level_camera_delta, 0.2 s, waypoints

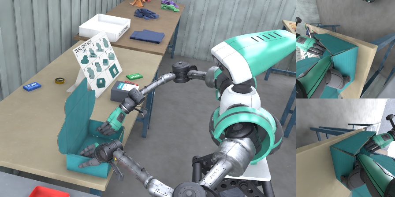R -108 837 1124, -73 63 26, -5 34 -94, 10, tips 16 32 123, 22 61 125, 4 54 122, -12 58 121, -27 80 109. L -155 843 886, -78 62 4, -32 -35 -88, 4, tips 15 -35 124, 19 -56 124, 4 -51 121, -12 -53 122, -28 -54 110. Base. Camera 1683, 6 50 86, 99 -12 0

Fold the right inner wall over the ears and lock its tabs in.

R498503500501500499490t501526489i498482493m501496499r500497500l500500500 L499508499499500498496t505470486i501516493m501504498r500500500l500500500 B500500500
